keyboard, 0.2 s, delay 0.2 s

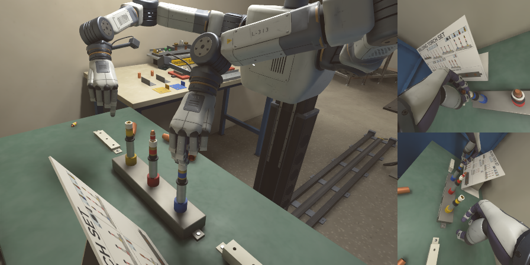R -229 330 715, 0 100 0, 36 1 -93, 12, tips 15 28 124, 15 66 126, 7 43 74, -10 41 66, -22 39 59. L -10 319 475, 1 100 0, 33 0 94, 2, tips 16 -37 124, 24 -55 125, 6 -55 125, -10 -40 61, -21 -41 55. Base. Camera 502, 3 48 88, 100 -7 0

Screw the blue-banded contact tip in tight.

L> d1 s1 e19 x2 index 1 1 0 ring 0 0 -2 little 0 0 -1
